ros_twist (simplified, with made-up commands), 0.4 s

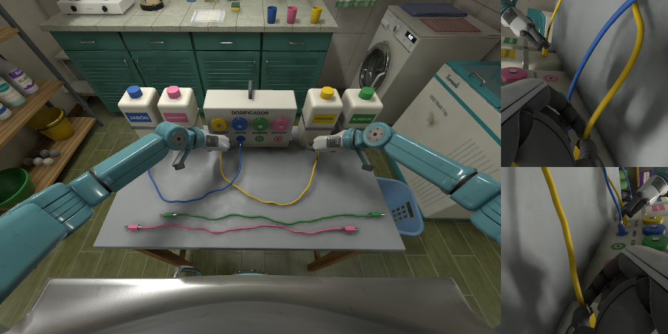R 565 -240 41, 60 0 -80, 0 100 0, 0, tips 19 36 105, 19 55 107, 6 43 67. L 569 104 41, 60 -1 -80, 1 100 0, 0, tips 19 -37 105, 20 -55 107, 7 -43 65. Base. Head 0 56. Camera 111 0 579, 56 0 -83, 0 -100 0

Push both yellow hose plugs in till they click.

right_twist: {linear: {x: 0.032, y: -0.003, z: 0.004}, angular: {x: 0.00, y: 0.00, z: 0.00}}
right_gripper: {position: 0.000}
right_thumb: {thumb_x: 0.000, thumb_y: 0.000, thumb_z: 0.000}
right_index: {index_x: 0.001, index_y: 0.001, index_z: 0.000}
right_middle: {middle_x: 0.000, middle_y: 0.003, middle_z: -0.005}
left_twist: {linear: {x: 0.031, y: 0.008, z: 0.005}, angular: {x: 0.00, y: 0.00, z: 0.00}}
left_gripper: {position: 0.000}
left_thumb: {thumb_x: 0.000, thumb_y: 0.000, thumb_z: 0.000}
left_index: {index_x: -0.002, index_y: -0.003, index_z: 0.003}
left_middle: {middle_x: 0.000, middle_y: -0.003, middle_z: 0.000}
cmd_vel: {linear: {x: -0.001, y: 0.000}, angular: {z: -0.001}}
head: {pan: 0.00, tilt: 0.00}
